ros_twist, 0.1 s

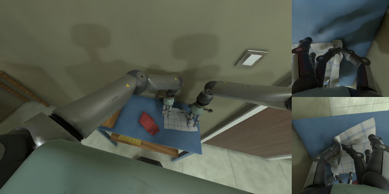R 557 -242 46, 0 1 -100, -100 1 0, 0, tips 0 -10 146, 23 77 145, 0 6 148, -23 78 145. L 598 -50 28, 0 0 -100, 100 0 0, 0, tips 0 13 144, 23 -78 145, 0 -4 146, -23 -78 145. Base. Camera 130 15 728, 60 14 -79, 23 -97 0

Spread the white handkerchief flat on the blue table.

right_twist: {linear: {x: -0.008, y: 0.001, z: -0.013}, angular: {x: 0.00, y: 0.00, z: 0.00}}
right_gripper: {position: 0.000}
right_thumb: {thumb_x: 0.000, thumb_y: 0.000, thumb_z: 0.000}
right_index: {index_x: 0.000, index_y: 0.000, index_z: 0.000}
right_middle: {middle_x: 0.000, middle_y: 0.000, middle_z: 0.000}
right_ring: {ring_x: 0.000, ring_y: 0.000, ring_z: 0.000}
left_twist: {linear: {x: 0.000, y: 0.000, z: 0.000}, angular: {x: 0.00, y: 0.00, z: 0.00}}
left_gripper: {position: 0.000}
left_thumb: {thumb_x: 0.000, thumb_y: 0.000, thumb_z: 0.000}
left_index: {index_x: 0.000, index_y: 0.000, index_z: 0.000}
left_middle: {middle_x: 0.000, middle_y: 0.000, middle_z: 0.000}
left_ring: {ring_x: 0.000, ring_y: 0.000, ring_z: 0.000}
cmd_vel: {linear: {x: 0.000, y: 0.000}, angular: {z: 0.00}}
